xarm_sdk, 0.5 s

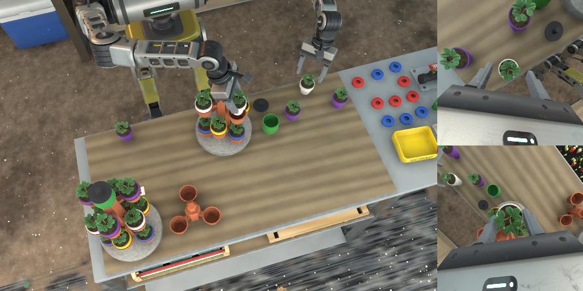R 489 138 276, 17 30 -94, 87 -50 0, 53. L 361 450 112, 25 -25 -94, -71 -70 0, 72. Base. Camera 1114 -66 1325, -43 10 -90, 27 96 -3
right.set_servo_cartesian([488.6, 137.8, 275.9, -179.7, -20.0, 60.1])
right.set_gripper_position(410)
left.set_servo_cartesian([360.8, 449.7, 111.7, -179.8, -20.4, -45.3])
left.set_gripper_position(553)
base.move(0.0, 0.0, 0.0)

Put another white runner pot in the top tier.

right.set_servo_cartesian([489.2, 136.8, 259.6, -179.7, -20.0, 60.1])
right.set_gripper_position(376)
left.set_servo_cartesian([360.9, 450.5, 95.2, -179.7, -19.7, -45.3])
